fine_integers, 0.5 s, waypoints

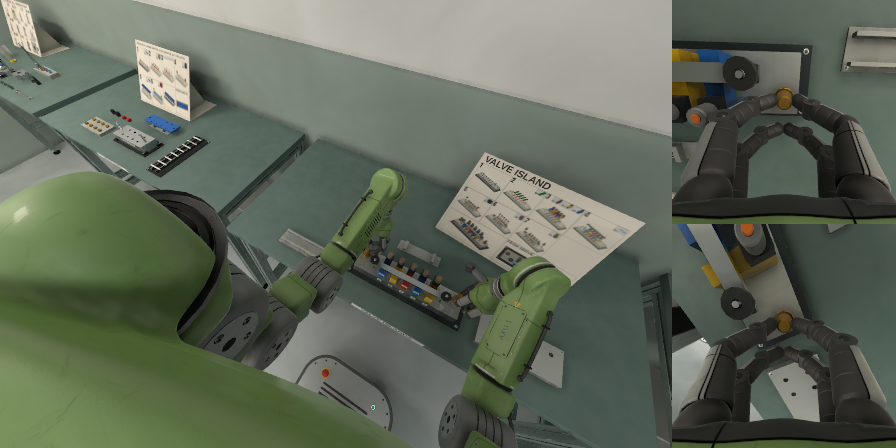R 474 -166 74, 7 16 -99, 92 -39 0, 14, tips 19 -14 147, 18 16 147, -18 6 144, -18 -7 144. L 500 151 72, -17 1 -98, 0 100 1, 14, tips 19 15 146, 18 -15 146, -18 -7 143, -18 6 143. Base. Camera 94 37 784, 49 30 -82, 52 -86 0
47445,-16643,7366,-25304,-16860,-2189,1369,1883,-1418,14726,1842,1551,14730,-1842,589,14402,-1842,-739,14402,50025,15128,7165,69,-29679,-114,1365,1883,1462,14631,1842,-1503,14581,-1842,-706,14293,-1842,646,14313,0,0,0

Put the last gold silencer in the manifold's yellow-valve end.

49287,-16499,7215,-13836,-26437,-1151,2334,1885,-1946,14736,1842,2040,14740,-1842,1064,14395,-1842,-1146,14408,49411,16583,7105,13145,-26781,1089,1707,1883,1662,14631,1842,-1603,14581,-1842,-906,14293,-1842,846,14313,0,0,1
